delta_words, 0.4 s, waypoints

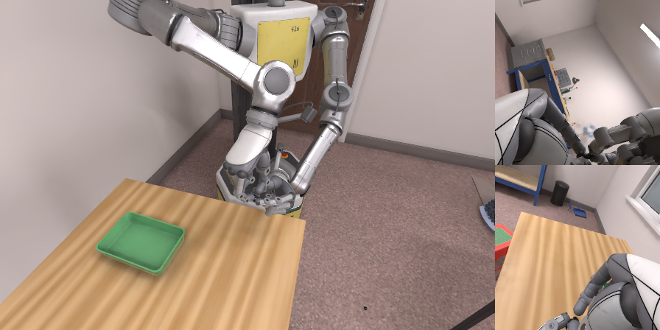R 13 401 376, 14 99 -8, -71 5 -71, 1, tips 18 39 123, 18 64 125, 7 47 70, -11 46 63. L 19 418 380, -72 -38 -58, -63 1 77, 0, tips 17 -39 134, 18 -61 135, 7 -49 68, -11 -47 60. Camera 1273, 0 64 76, 100 1 0

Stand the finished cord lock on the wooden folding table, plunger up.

R right 0 tipaway 0 open 9t499493499i500505499m499500509r500498508 L right 0t501464483i506533481m500500500r500501500
